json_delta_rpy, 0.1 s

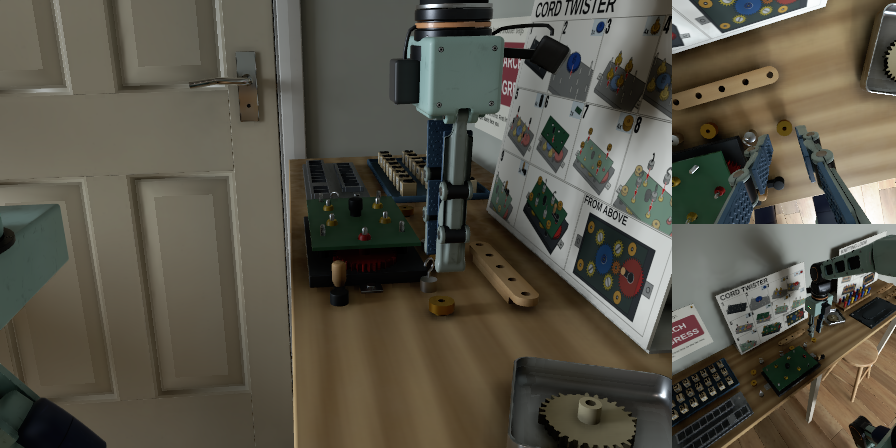R 539 -89 76, 0 1 -100, 0 -100 -1, 34. Base. Camera 401 -610 261, 7 95 -30, 100 -8 -2

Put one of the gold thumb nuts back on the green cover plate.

{"arm": {"position": {"x": -1.0, "y": 0.0, "z": -9.1}}}
